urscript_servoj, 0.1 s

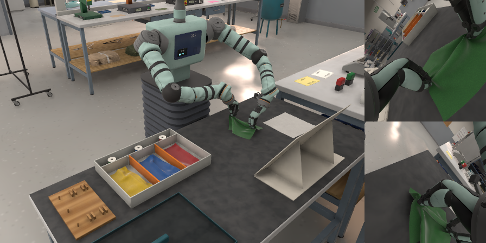R joints 58 23 -77 95 76 -53 6, 349 90 50, 1 1 -100, 3 100 1, 0, tips 12 41 104, 19 38 104, 4 45 107. L joints 54 40 -66 75 113 -58 -41, 484 103 31, 0 0 -100, -7 100 0, 0, tips 13 -34 104, 17 -44 104, 3 -40 105. Torso joints 316. Base. Camera 1298 -1072 856, -66 56 -50, 65 76 0
servoj([1.0143, 0.3996, -1.3480, 1.6500, 1.3274, -0.9273, 0.1072]) # right
rq_move(255) # right
set_thumb([0.012, 0.041, 0.104]) # right
set_index([0.019, 0.038, 0.104]) # right
set_middle([0.004, 0.045, 0.107]) # right
servoj([0.9404, 0.6931, -1.1529, 1.3093, 1.9670, -1.0039, -0.7189]) # left
rq_move(255) # left
set_thumb([0.013, -0.034, 0.104]) # left
set_index([0.017, -0.044, 0.104]) # left
set_middle([0.003, -0.040, 0.105]) # left
set_torso([0.316])
set_base([0.000, 0.000, 0.0000])

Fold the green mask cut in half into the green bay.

servoj([1.0140, 0.3993, -1.3480, 1.6488, 1.3279, -0.9268, 0.1059]) # right
set_thumb([0.015, 0.060, 0.096]) # right
set_index([0.016, 0.029, 0.099]) # right
set_middle([0.004, 0.033, 0.101]) # right
servoj([0.9495, 0.7041, -1.1521, 1.3285, 1.9704, -1.0113, -0.6999]) # left
set_thumb([0.014, -0.050, 0.097]) # left
set_index([0.017, -0.036, 0.100]) # left
set_middle([0.003, -0.035, 0.101]) # left
set_base([0.000, 0.000, 0.0002])
